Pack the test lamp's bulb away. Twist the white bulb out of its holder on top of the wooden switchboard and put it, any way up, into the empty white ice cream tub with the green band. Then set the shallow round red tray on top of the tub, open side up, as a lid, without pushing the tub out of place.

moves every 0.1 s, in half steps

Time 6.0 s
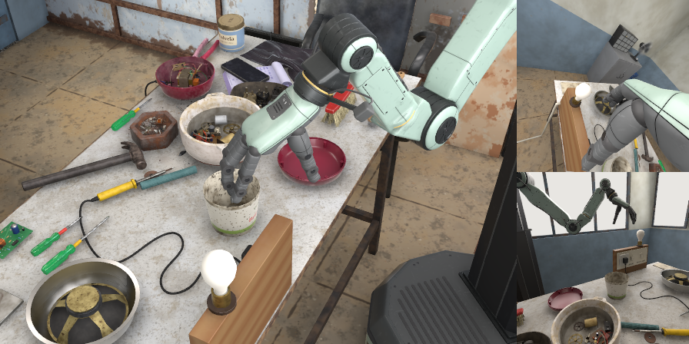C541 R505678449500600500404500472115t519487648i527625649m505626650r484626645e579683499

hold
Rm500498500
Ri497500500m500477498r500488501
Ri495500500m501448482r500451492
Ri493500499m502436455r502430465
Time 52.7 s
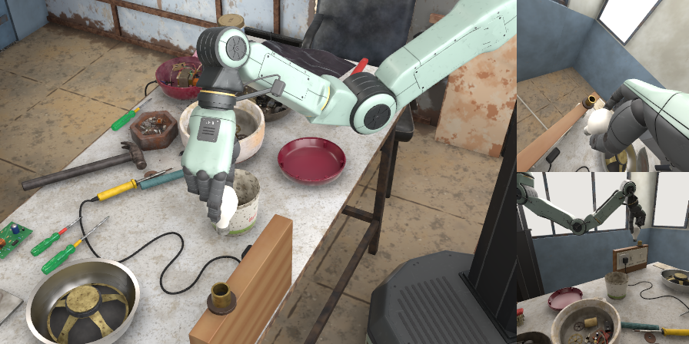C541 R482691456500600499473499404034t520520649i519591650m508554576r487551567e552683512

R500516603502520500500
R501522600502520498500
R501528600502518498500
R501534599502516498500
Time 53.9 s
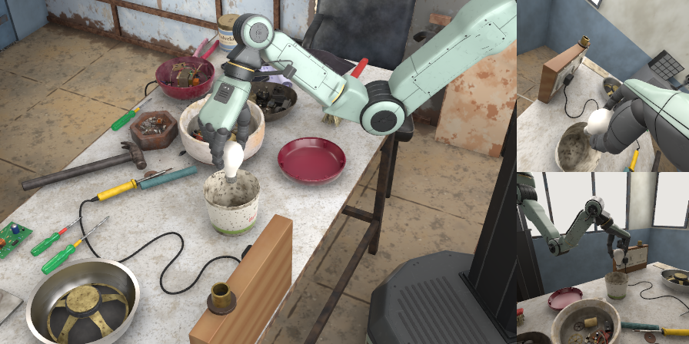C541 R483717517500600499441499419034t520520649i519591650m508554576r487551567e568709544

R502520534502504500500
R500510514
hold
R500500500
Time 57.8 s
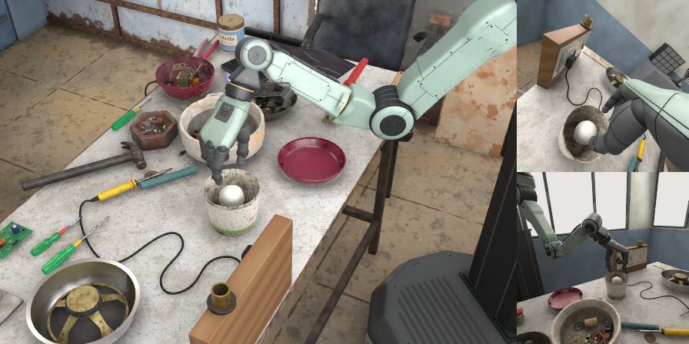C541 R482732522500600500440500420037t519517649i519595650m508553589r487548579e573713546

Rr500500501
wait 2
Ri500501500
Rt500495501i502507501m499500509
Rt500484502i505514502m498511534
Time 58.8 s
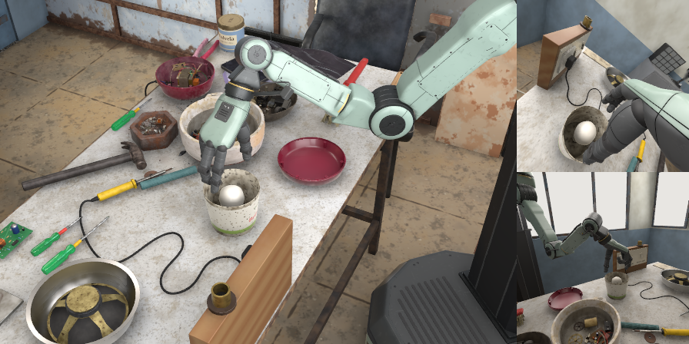C541 R482732522500600500440500420107t520492649i529622650m508613650r487548580e573713546

Rm501513500
hold
R507500505498502500500t500502501i500497501m500495500
R522500518496506504500t500506501i500494500m500489500
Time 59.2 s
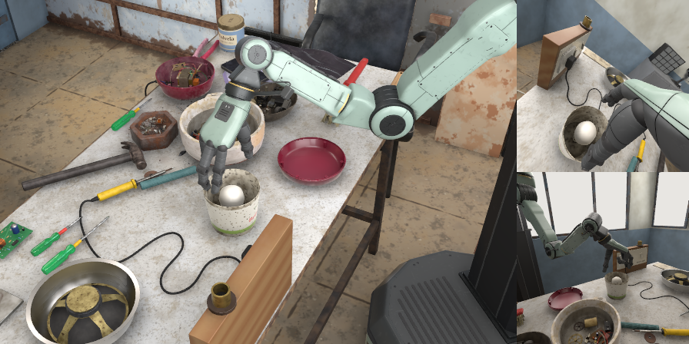C541 R482732522500600499439499420115t519487648i531622650m509623650r487548580e574714546

R542498531493510509500t500509501i500491500m500489500
R566498547487514514500t500511501i500491499m500492500
R581498559484518516500t500509500i500491499m500491499
R586500563484520518500t500506499i500491500m500490500
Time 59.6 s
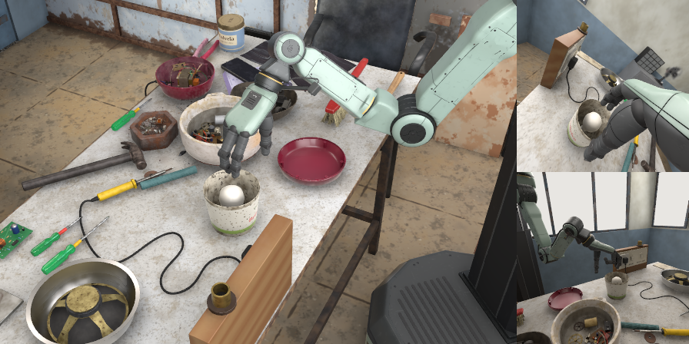C541 R495732532489599491432486428091t520500650i530610650m508609650r487548580e591724550

R586500565484522518500t500504498i500490500m500489500
R586502563484522516500t500507499i500490500m500489500
R586504563484520516500t500509500i500489500m500489500
R586508563484520518500t500510500i500489500m500489500
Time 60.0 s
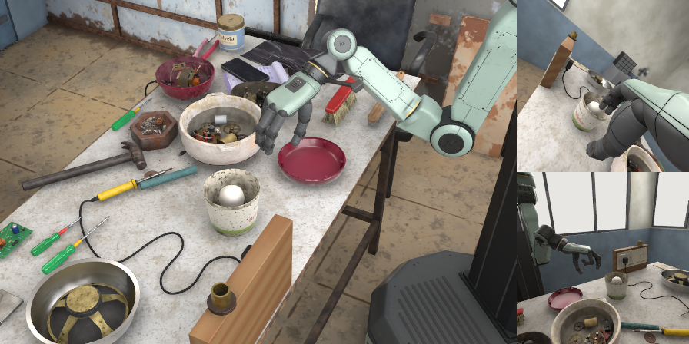C541 R511731543475595483425470441073t520506648i530599650m508597650r487548580e617732550

R586514563486520518500t500511500i500489500m500489500
R583522559488518517500t500511500i500489500m500489500
R579528555490518517500t500511500i500489500m500489500
R573532554490518517500t500511500i500489500m500495500
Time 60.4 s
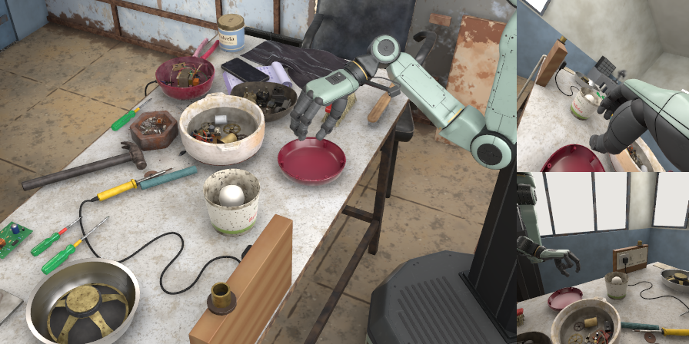C541 R531735558457587478424451458043t520521649i530583650m508581650r487548580e639734539

R570536550492518515500t500510500i500495500m500495500
R568542549492516515500t500510500i500496500
R566546547494516515500t500499500m500498500
R564548547494516515500t500505499i500495499m500495499r500500498
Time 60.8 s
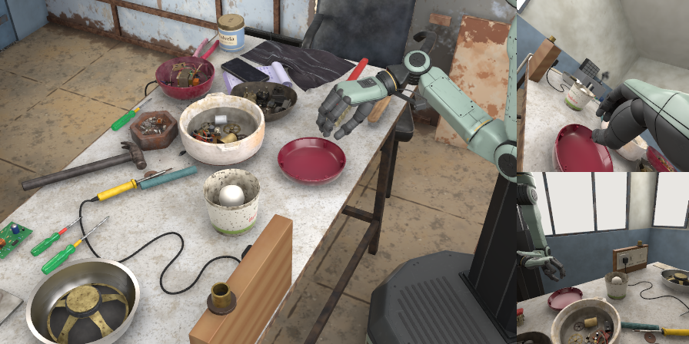C541 R544742567444580478426440469027t520531649i530577650m508577650r487548580e647731525

R562548545494514515500t500501500i500499500m500499500r500500501
R555544540495514513500t500504500i500501500r500500501
R542534529497510508500t500503500m500502500r500500501
R528522519497506506500t500504499i500499499m500499499r500500499
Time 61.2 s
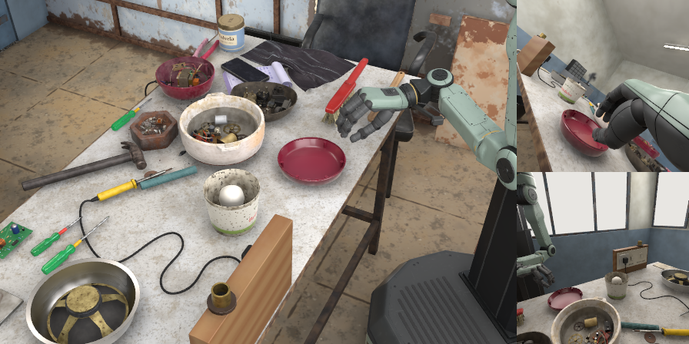C541 R556750576433572481431431480023t520533648i530576650m508575650r487548580e643730517

R513512511t499500500i500501500m500501500r500500499
R505506506t500499500i500501500
Rt500503500i500499500m500499500r500500499
Rt501509498i500496499m500496498r500500496
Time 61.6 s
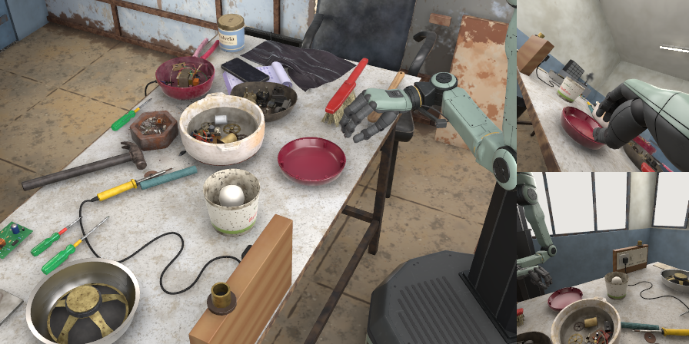C541 R559753578431570482432429482023t519534648i530576650m508576650r487548579e642730517

Rt501510498i499495499m500495498
Rt500498501i500502501m500502501r500500502
R498506500t499494502
R494522497
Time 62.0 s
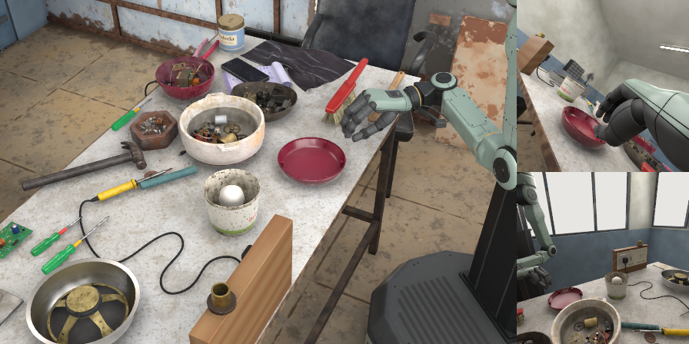C541 R559753578432571482432429482018t520538648i530575650m508575649r487548579e642730517

R489534495
R487540493
R487538495
R490534497
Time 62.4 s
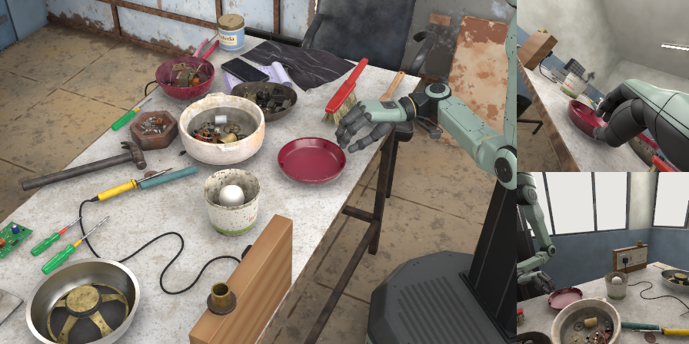C541 R556761577432571482432429482021t519536649i530576650m508576650r487548580e643730518

R490528497
R492524497
R494518497
R498510498
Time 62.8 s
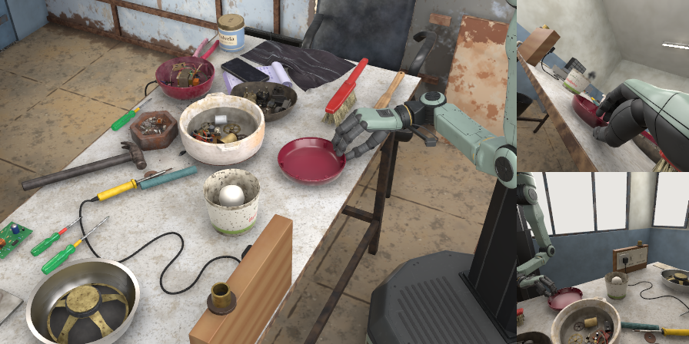C541 R554767577432571482432429482020t519537648i530576650m508576650r487548580e644730519

hold
hold
R498502500t500499501i500498500m500499500
Rt500503501i500495500m500495500
R500504500i500494500
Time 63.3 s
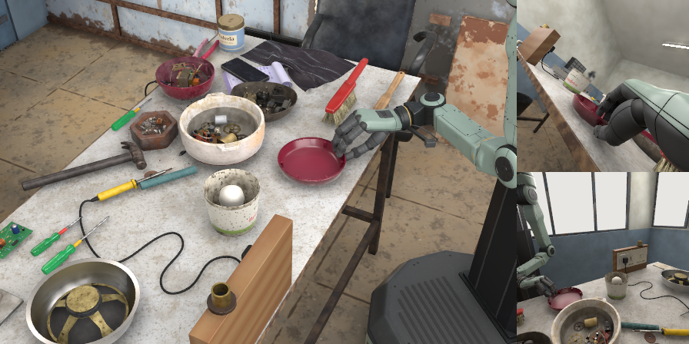C541 R554767577432571482432429482016t520540649i530574650m508575650r487548580e644730519

R500504500t500504500i500494500m500495500
R500504500t500505500i500494500m500495500
Ri500494500m500495500
R500502500t500504500i500493500m500494500
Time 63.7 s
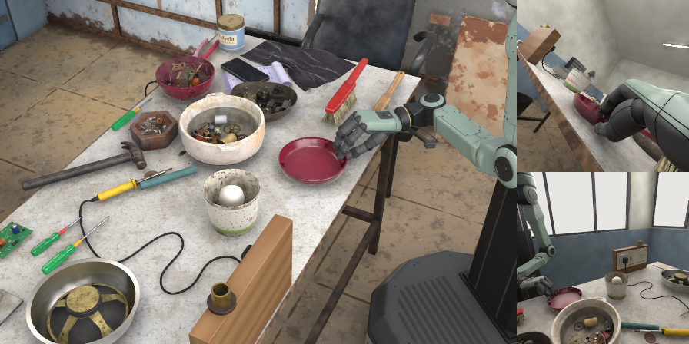C541 R554768577432571482432429482005t520545649i531568651m508569650r487548580e644731519

Rt500503499i500497499m500498499
Rt501508497i499495497m499497497r500500497
R498498500t501513495i498493496m499495496r500500496
R500482500t501513495m499494497
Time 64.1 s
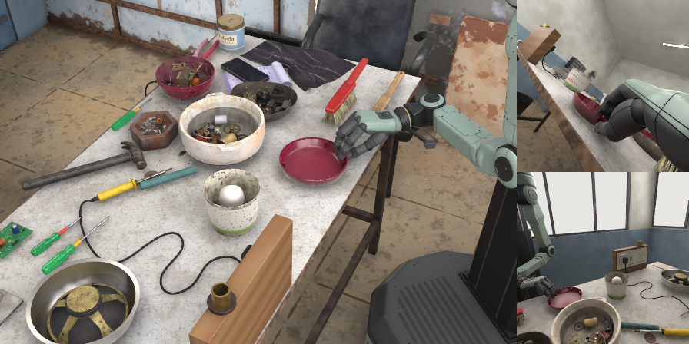C541 R554768577432571482431429482002t520546648i531566650m508568650r487549577e644731519

R500462498m500493497r500500497
R496442496r500500497
R489424493500498500500r500500497
R485410490500494502500r500501497
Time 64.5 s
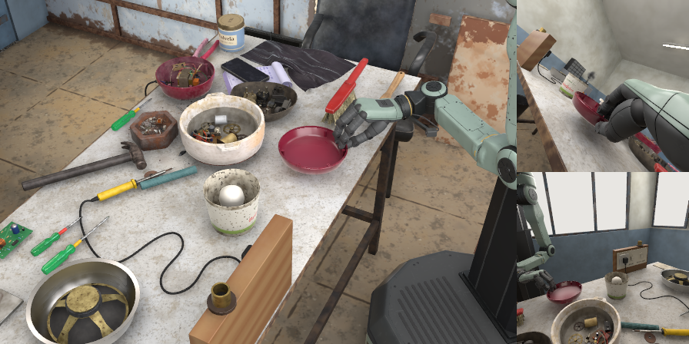C541 R553756576432571482431430482001t519546648i531566650m509567650r487549573e645730518

R480404486500492502500r500501497
R474404483498492502500
R467412476498490502500r500501497
R450436464498488502500
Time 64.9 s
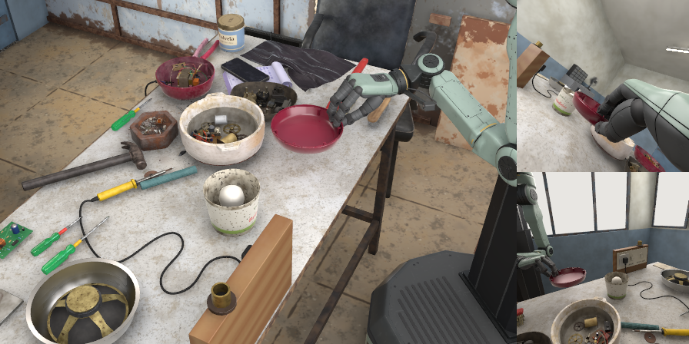C541 R548735571434571477432430477001t519546648i531566650m509567650r487550570e646731523

R432462451500486502500
R423484444500486502500r500501498
R421498443498484502500
R421504441498484502500
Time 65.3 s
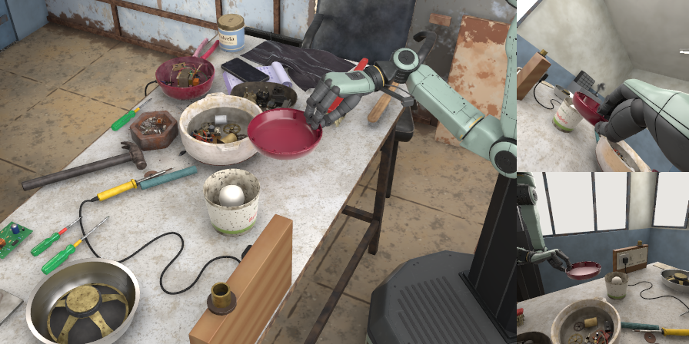C541 R531730559437572470435430469001t519546648i531566650m509567650r487551567e645733533

R421506441498486502500
R421508441498486502500
R421508443500484502500
R421508443500484502500
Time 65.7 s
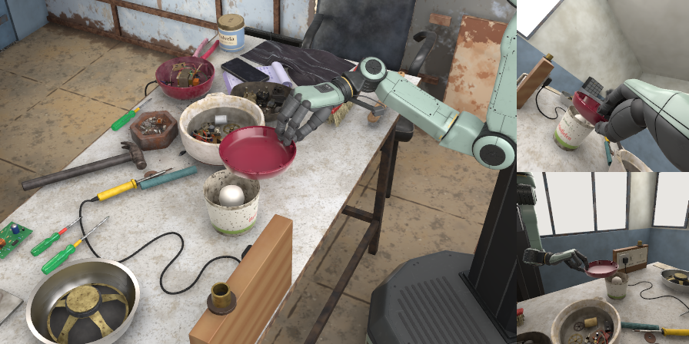C541 R514732546441571463439430462001t519546648i531566650m509567650r487551567e636734542

R425506446498486502500
R443504460498490502500
R465504474500494502500
R483502488
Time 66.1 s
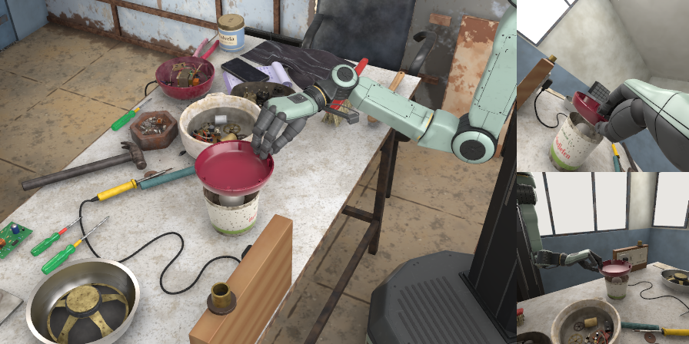C541 R501732536444571458443430458001t519546648i531566650m509567650r487551567e625733547

R494502497
hold
R500500500
hold
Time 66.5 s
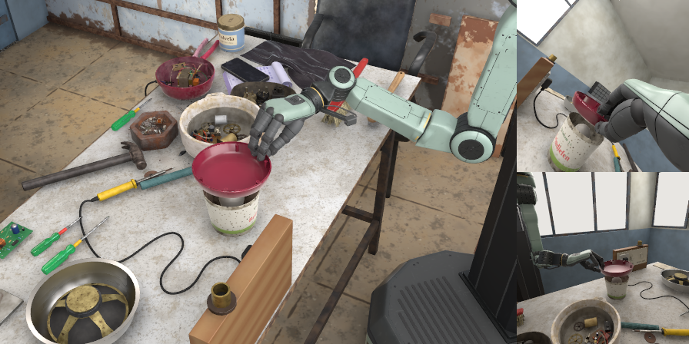C541 R500733536444571458443429457001t519546648i531566650m509567650r487551567e625733547

Rt502513496m499493497
R500502500
R498512500502500498500
R494522501504500496500
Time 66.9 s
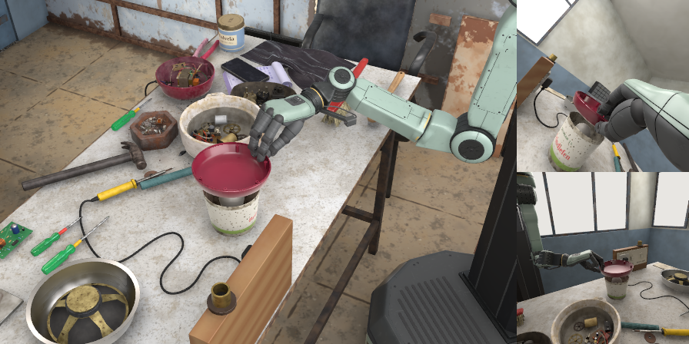C541 R500733536444571458443430457001t520546648i531566650m508567649r487551567e625733547

R494524501504500496500
R498522500
R500518500
R500514500500500500500
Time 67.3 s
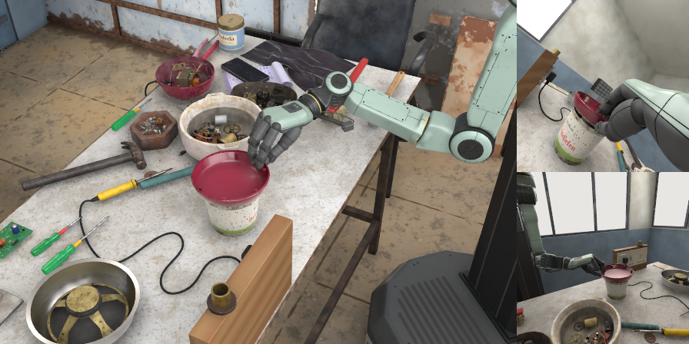C541 R499739536446573459441432456001t520546648i531566650m508567650r487551567e624733547

hold
R500502500
hold
hold
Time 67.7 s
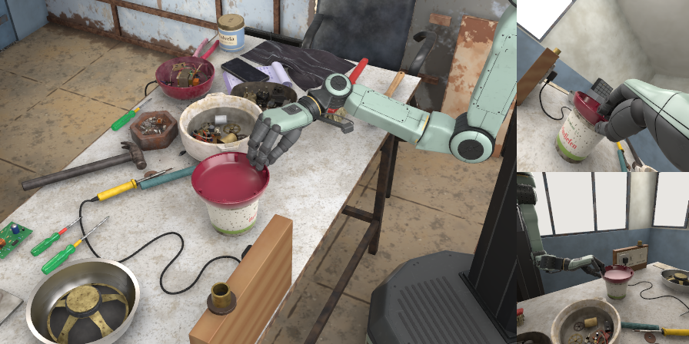C541 R499740536446574459441432456001t520546648i531566650m508567650r487551567e624733547

Rt501506498i499497499m500497499
Rt500501500i500499500m500499500
Rt500499500i500501500m500501500
hold
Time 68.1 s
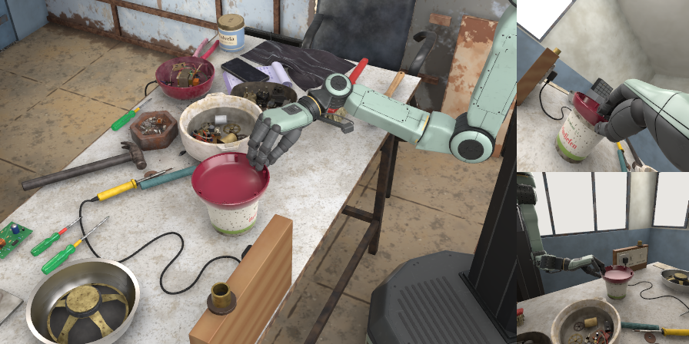C541 R499740536446574459441432456004t520545649i531567650m509568650r487551567e624733547

Rt500499499i500501499m500501499
Rt500499500i500501500m500501500
Rt500495500i500506500m500505500r500500501
Rt500491500i500509500m500508500r500498506
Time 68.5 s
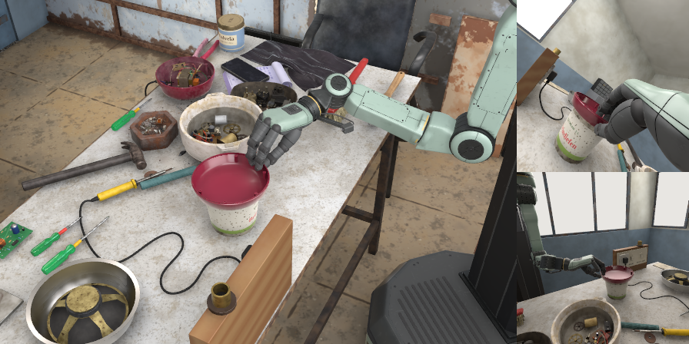C541 R499740536446573459441432456011t519541648i531571650m509572650r487551568e624733547

Rt500492500i500509500
Ri500505500r500499506
Rm500502500r500499507
Rr500499506
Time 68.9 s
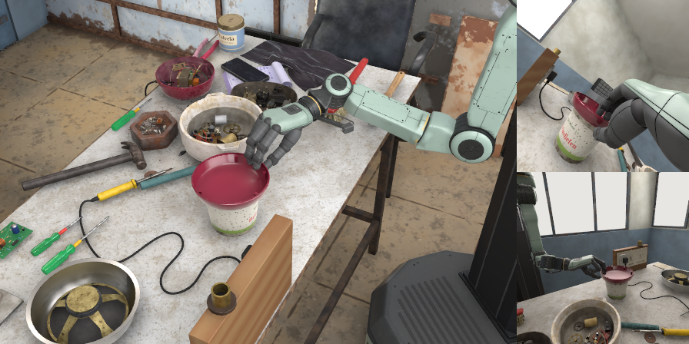C541 R499740536446573459441432456023t519535648i531577650m509577650r487549577e624733547

R502492502
R507476505r500500502
R513458511498500502500
R522442516495500507500
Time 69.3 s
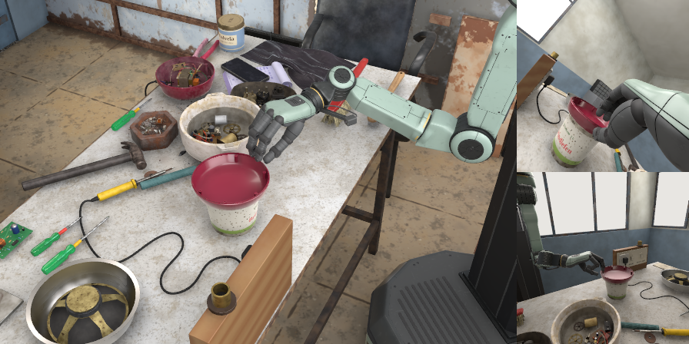C541 R501733538445572458442431457024t519535648i531577650m509578650r487548580e625733547

R529434521491500511500
R531430525488500516500
R529438521488498516500
R520458514491498511500
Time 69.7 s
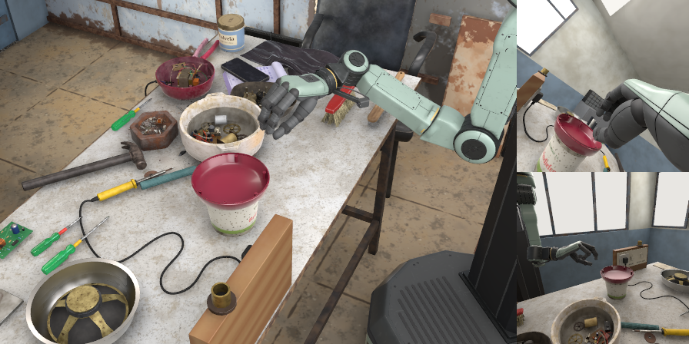C541 R508719542438563453450422462024t519535648i531577650m509578650r487548580e628733547

R509476507495500507500
R502488504
R502496502
hold
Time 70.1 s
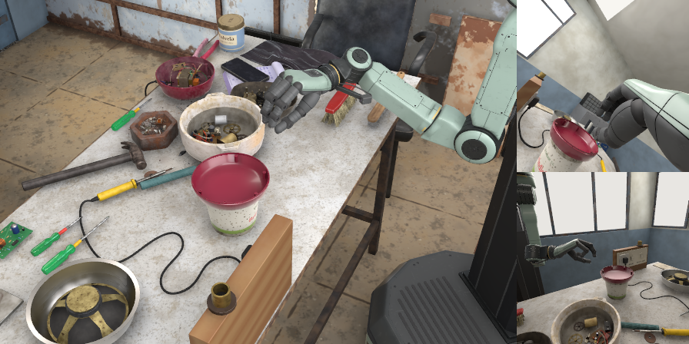C541 R509716543436561452452420464024t519535648i531577650m509578650r487548580e628733547

hold
hold
hold
hold
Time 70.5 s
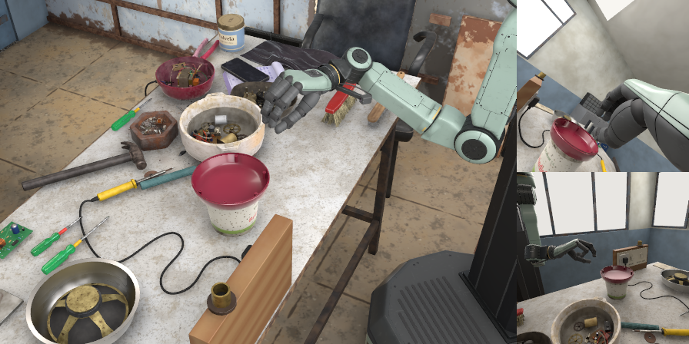C541 R509716543436561452452420464024t519535648i531577650m509578650r487548580e628733546

hold
hold
hold
hold
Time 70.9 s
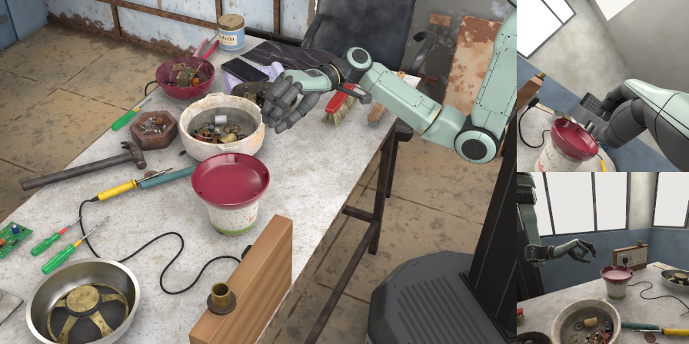C541 R509716543436561452452420464024t519535648i531577650m509578650r487548580e628733546

done
